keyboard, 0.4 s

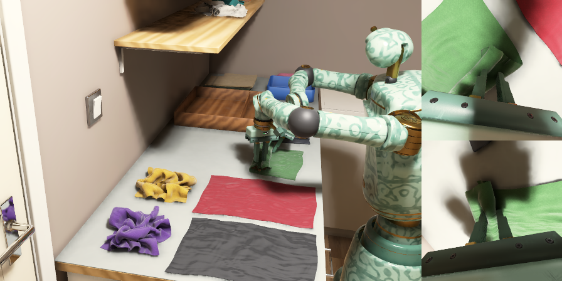R 258 716 1627, -38 92 9, 89 39 -22, 20. L 201 704 1502, -1 100 -1, -94 -1 -34, 20. Base. Camera 740, 1 39 92, 100 -3 0

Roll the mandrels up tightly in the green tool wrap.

R> x4 L> f3
